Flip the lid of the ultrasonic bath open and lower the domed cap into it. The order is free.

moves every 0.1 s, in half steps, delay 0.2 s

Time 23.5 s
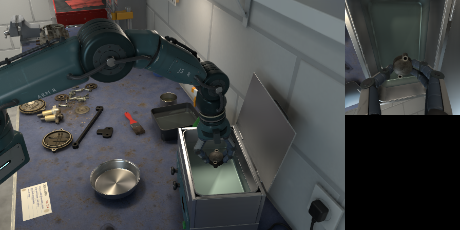C534 R526642405516599506598484509030t500477622i510523623m490520623e468562382

R496556498t500514496i500487497
R496548498t500512497i500489498m500493498
R496536500
R494524499
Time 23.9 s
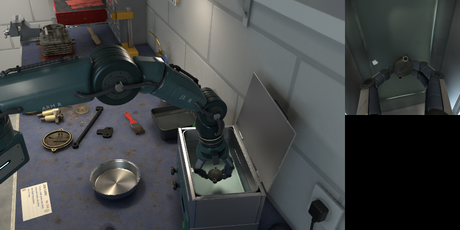C534 R526656405516599506598483509030t500477622i510523623m490520623e470573383

R494510499i500489497m500492498
hold
hold
hold
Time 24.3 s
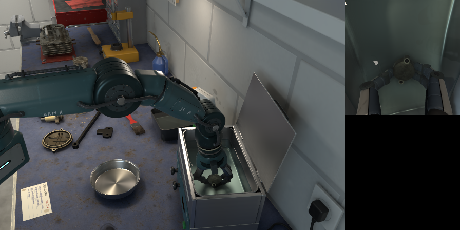C534 R526661405516598506598483509031t500477622i510523624m490521623e470576383

hold
R494498499
R491498500
hold
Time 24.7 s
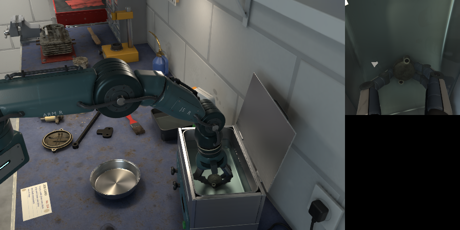C534 R526661405516598506598483509030t500477622i510523624m490521623e470576383

hold
hold
R495498497
Rt500507498i500494498m500497499
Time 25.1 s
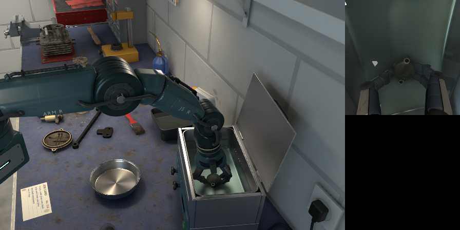C534 R526661406516598506598483509030t500477622i510523624m490521623e470575383

Rt500498499i500501499m500504500
Rt500493500i500506500m500509500
Rt500492500i500506500m500509500
Rt500492500i500506500
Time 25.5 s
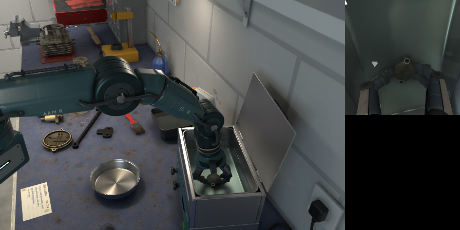C534 R526661405516598506598483509033t500476622i510525623m490523623e470575383

Rt500493500i500503500m500503500
Ri500501500
hold
R494496499t500497501
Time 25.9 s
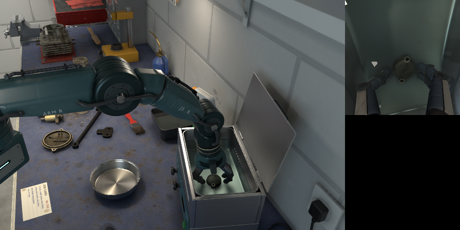C534 R526660405516598506598483509047t500469622i510530623m490530623e470575383

hold
R496494498t500500501
R496490498t500502500
R496476498t500503500
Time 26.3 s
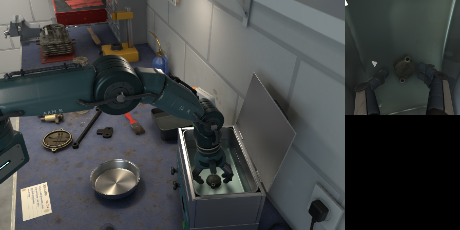C534 R526660405516598506598483509049t500466622i510530623m490530623e470574383

R496460498
R495446497
R495436497
R494426499
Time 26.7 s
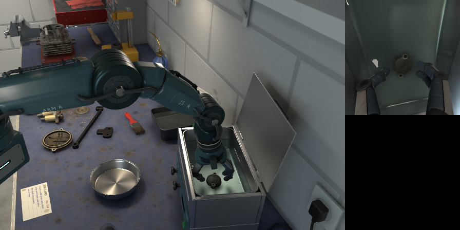C534 R526654405516598507598483509047t500469622i510530623m490530623e469567383

R492416498
R488408496
R479406496
R455410495
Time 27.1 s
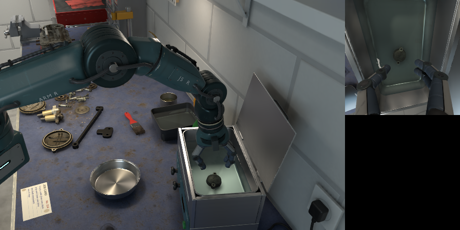C534 R525638405517598507598483509047t500469622i510530623m490530623e466554382

R432420493
R420440491
R418458490e442438500
R434472493
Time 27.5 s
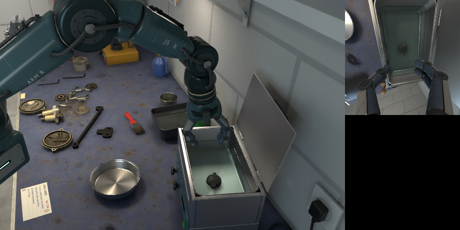C534 R517621404517598507598483509047t500469622i510530623m490530623e459540380

R456484498
R479492498
R493498496
R497500496
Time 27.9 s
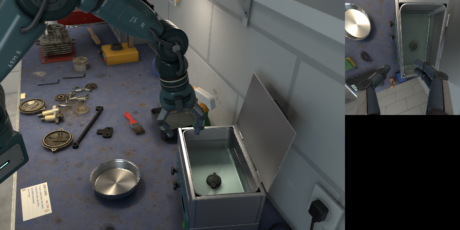C534 R503614403517598507598483509047t500469622i510530623m490530623e448529379

hold
hold
hold
hold
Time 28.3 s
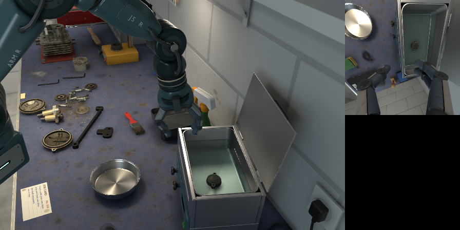C534 R503614403516598507598483509047t500469622i510530623m490530623e448529379

hold
hold
hold
hold
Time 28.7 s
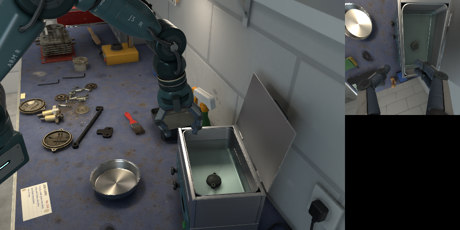C534 R503614403516598506598483509047t500469622i510530623m490530623e448529379

hold
hold
hold
hold
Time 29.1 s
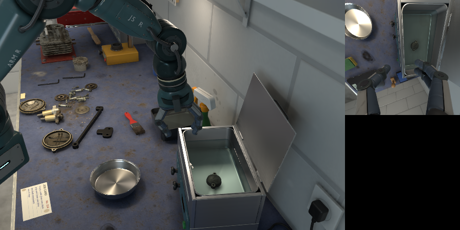C534 R503614403516598506598483509047t500469622i510530623m490530623e448529379

hold
hold
hold
hold
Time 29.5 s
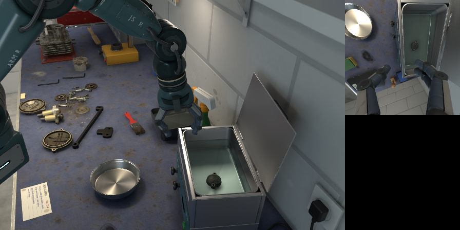C534 R503614403516598506598483509047t500469622i510530623m490530623e448529379

hold
hold
hold
hold
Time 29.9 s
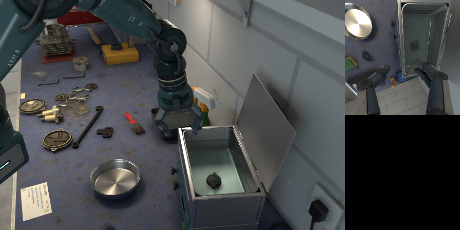C534 R503614403516598506598483509047t500469622i510530623m490530623e448529379

hold
hold
hold
hold
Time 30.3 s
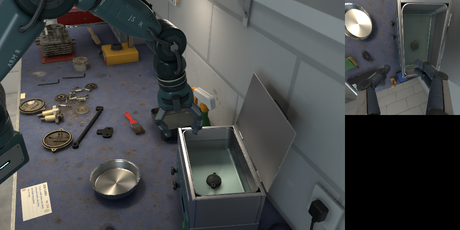C534 R503614403516598506598483509047t500469622i510530623m490530623e448529379

hold
hold
hold
hold
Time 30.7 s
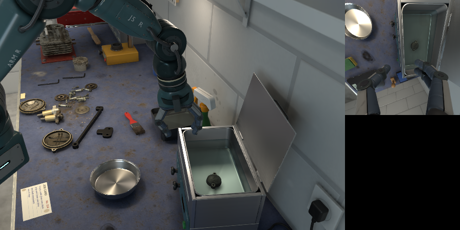C534 R503614403516598506598483509047t500469622i510530623m490530623e448529379

hold
hold
hold
hold
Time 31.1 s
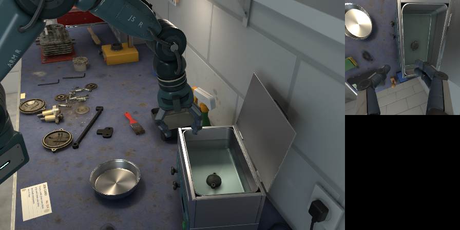C534 R503614403516598506598483509047t500469622i510530623m490530623e448529379

done
